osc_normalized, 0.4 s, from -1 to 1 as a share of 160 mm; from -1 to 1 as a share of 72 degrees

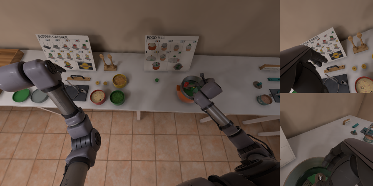R 419 -535 211, 46 4 -89, 2 -100 -3, 31, tips 16 23 125, 22 69 126, 5 69 126, -12 43 57, -28 40 52. L 601 236 412, 0 0 -100, -100 0 0, 96, tips 15 12 123, 26 -105 124, 5 -106 125, -16 -106 122, -40 -102 103. Base. Camera 215 -21 880, 38 -14 -92, -35 -94 0

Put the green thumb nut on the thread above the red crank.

[0.241, 0.247, 0.167, -0.038, 0.042, 0.153, 0.07, -0.007, -0.015, 0.000, 0.001, 0.016, 0.000, 0.000, 0.025, 0.001, 0.001, -0.009, 0.038, 0.001, -0.007, 0.027, 0.000, 0.000, 0.000, 0.000, 0.000, 0.000, -1.00, 0.000, 0.000, 0.000, 0.000, 0.000, 0.000, 0.000, 0.000, 0.000, 0.000, 0.000, 0.000, 0.000, 0.000, 0.000, 0.000, 0.000, 0.000]
